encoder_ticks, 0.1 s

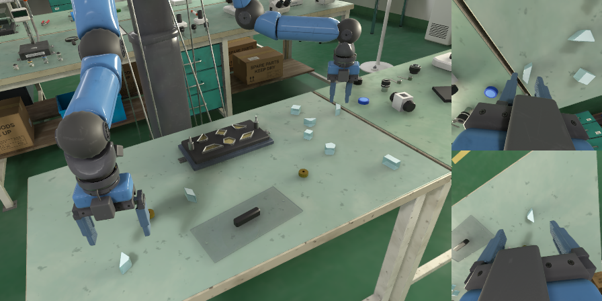R joints 27 23 68 0 -91 1, 520 -440 107, 0 0 -100, -47 -88 0, 94. L joints 29 2 87 0 -89 -80, 402 395 57, 0 0 -100, -78 -63 0, 38. Torso joints 819. Base. Camera 1024 -517 596, -68 46 -57, 60 79 -7
2356,2308,2820,2050,1017,2061,94,2381,2074,3036,2049,1035,1134,38,819,0,0,2048

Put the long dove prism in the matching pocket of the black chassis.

2356,2308,2820,2050,1016,2061,94,2379,2079,2997,2050,1069,1136,38,819,0,0,2048
